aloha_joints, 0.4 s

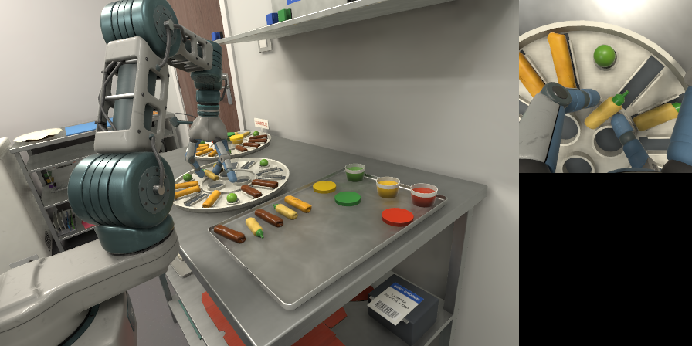R joints 2 -41 24 93 -25 67 56, 475 289 34, -18 7 -98, 98 10 -18, 27, tips 0 -23 158, 124 0 138, 0 23 158, -124 0 138. Torso joints 469. Base. Camera 187 -472 320, 48 80 -37, 82 -55 -14
[0.038, -0.711, 0.421, 1.620, -0.441, 1.166, 0.982, 0.17, 0.000, -0.023, 0.158, 0.124, 0.000, 0.138, 0.000, 0.023, 0.158, -0.124, 0.000, 0.138, 0.469, 0.000, 0.000, 0.000]

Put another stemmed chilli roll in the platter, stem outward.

[0.038, -0.711, 0.421, 1.621, -0.441, 1.165, 0.980, 0.10, 0.000, -0.017, 0.158, 0.124, 0.000, 0.138, 0.000, 0.017, 0.158, -0.124, 0.000, 0.138, 0.469, 0.000, 0.000, 0.000]
